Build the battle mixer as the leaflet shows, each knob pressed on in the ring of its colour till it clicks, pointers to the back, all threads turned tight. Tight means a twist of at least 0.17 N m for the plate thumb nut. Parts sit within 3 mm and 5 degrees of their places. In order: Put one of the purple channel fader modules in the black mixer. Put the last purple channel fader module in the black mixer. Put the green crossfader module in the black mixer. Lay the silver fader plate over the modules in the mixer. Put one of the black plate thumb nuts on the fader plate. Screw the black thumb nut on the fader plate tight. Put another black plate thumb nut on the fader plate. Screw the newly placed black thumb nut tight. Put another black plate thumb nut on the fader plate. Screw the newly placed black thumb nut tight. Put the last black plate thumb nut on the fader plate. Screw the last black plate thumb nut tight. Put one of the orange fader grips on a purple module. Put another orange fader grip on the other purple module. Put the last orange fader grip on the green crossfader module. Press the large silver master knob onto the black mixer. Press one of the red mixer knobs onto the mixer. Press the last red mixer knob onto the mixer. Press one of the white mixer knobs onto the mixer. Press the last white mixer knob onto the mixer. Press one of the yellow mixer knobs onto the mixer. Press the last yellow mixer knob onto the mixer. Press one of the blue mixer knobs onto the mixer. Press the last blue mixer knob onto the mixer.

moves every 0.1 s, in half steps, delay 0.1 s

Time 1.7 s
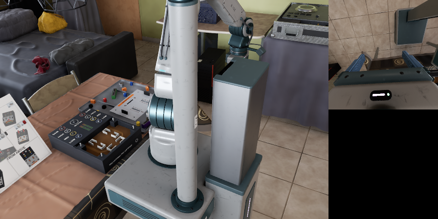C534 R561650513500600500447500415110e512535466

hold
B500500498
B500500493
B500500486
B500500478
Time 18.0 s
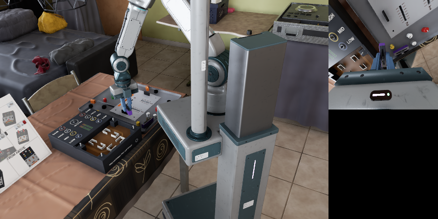C534 R443683522500600501584500554015e489549530

R446498424498450501500
R463506447500466500500
R480510470500482500500
R492506486498492501500
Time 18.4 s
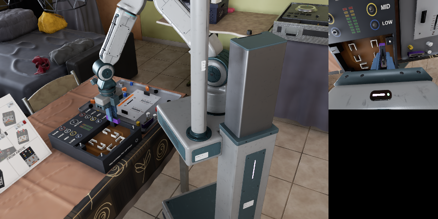C534 R431682505500600501559499580015e481554527

hold
hold
hold
hold
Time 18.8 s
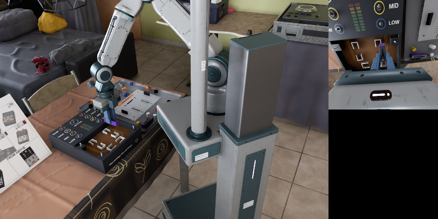C534 R430683504500600500556500583015e480555527

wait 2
R498500495
R492500488
R490500483500498500500
R491500484
R496500491
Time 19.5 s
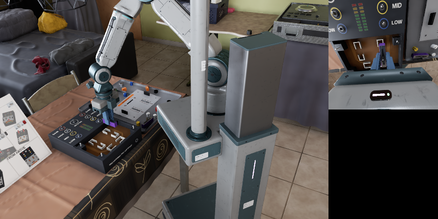C534 R429683501500600500556500583015e479556526

hold
hold
hold
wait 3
R500512500
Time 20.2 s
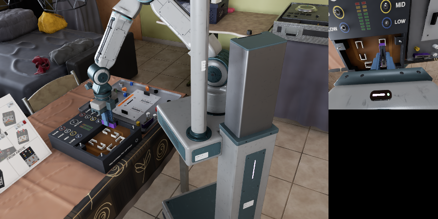C534 R428683500500600500556500583015e478556525

R500526500
R500538500
R500540500
R500534500
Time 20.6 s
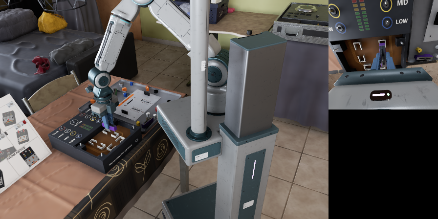C534 R428689500500600500556500583015e475559525

R500524500
R500518500
R500514500
R500508500
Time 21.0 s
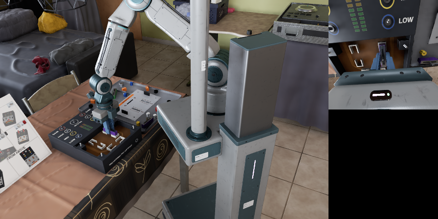C534 R428695500500600500556500583015e471563524

hold
hold
R500504500500500500512
hold
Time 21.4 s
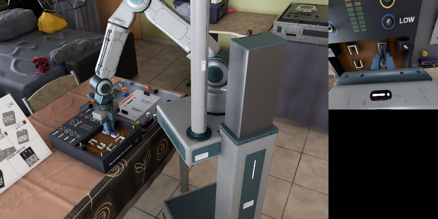C534 R428695500499600500556500583015e471563524

hold
hold
R502490499
R502480499
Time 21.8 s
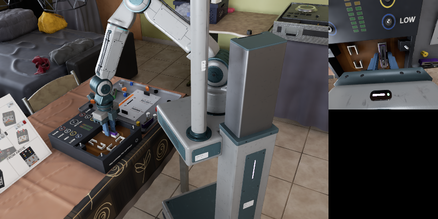C534 R428695500500600500556500583027e471563524

R503460501
R503440503500504500500
R514440511500518500500
R533464525500542500500
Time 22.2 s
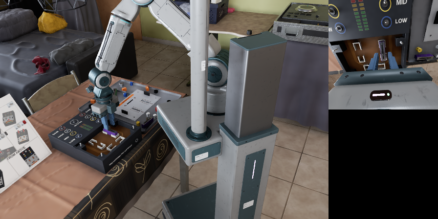C534 R429686501499600500558500581027e476558525

R550490537500562500500e533466485
R561506547500578500500e527472483
R567514551500588500500e522476486
R570516552500590500500e519482489
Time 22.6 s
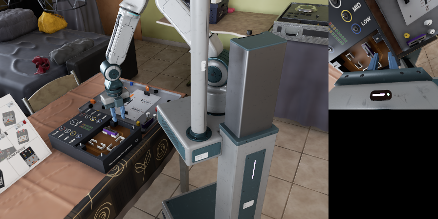C534 R440684509499600500590500543027e484550523

R570520552500588500500e514488492
R570524552500588500500e508494494
R565528552499584498500e498502501
R558532546500576500500
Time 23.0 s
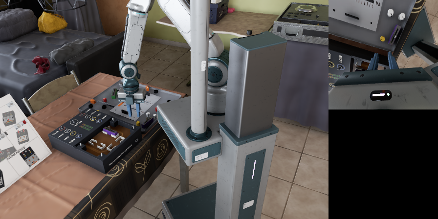C534 R456689520500600500597500476027e487548521

R547532536500560500500
R530526522500538500500
R517516512500518500500
R505506502502506499500
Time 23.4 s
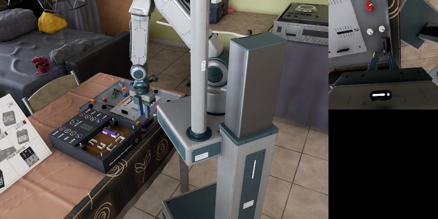C534 R464695527500600500581500441027e484550523

hold
hold
hold
hold
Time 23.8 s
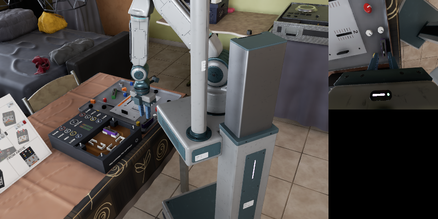C534 R465696527500600500580500440027e483551522

R503508501
R504518505498500501500
R507530506
R507536506
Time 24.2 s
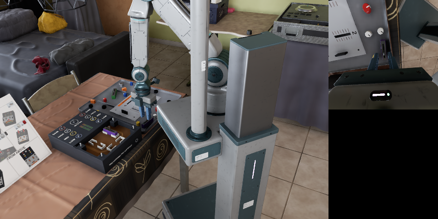C534 R465698528500600500580500440027e482552524

R503532503
R501522502500498500500
R500512500
hold
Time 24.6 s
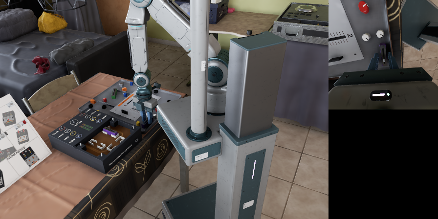C534 R466705528500600499581500441027e477558525

hold
hold
R502500499500500500473
hold
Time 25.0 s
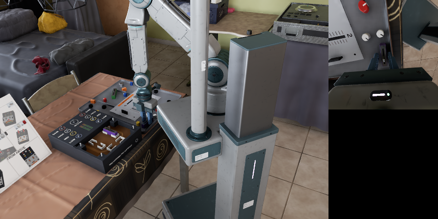C534 R466705528500600499581500441016e476558525

hold
hold
R500492500
R500478500
R497454497500496500500
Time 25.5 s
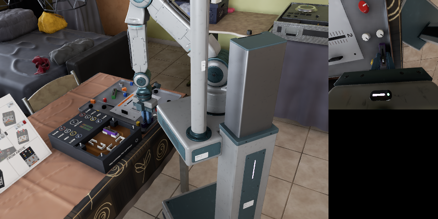C534 R466703528500600500581500441015e478556525

R488428488500490500500
R472416471500474500500
R450418452500452500500
R429436436499434498500
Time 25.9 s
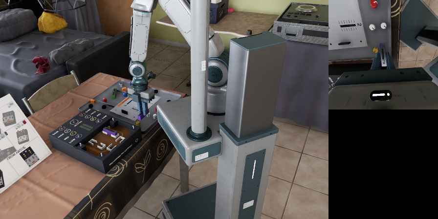C534 R461688524500600500589500454015e488547522

R417464423499422498500
R409486416500414500500
R408496414500412500500
R408500414500414500500
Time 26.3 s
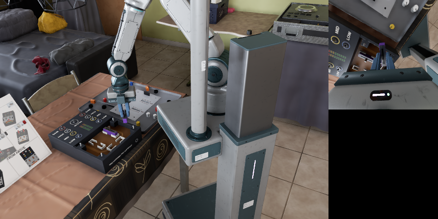C534 R443681507501600500599499513015e489546519

R408502414498414501500e443542491
R414500418498420501500
R424500429501430502500
R444504449501446502500
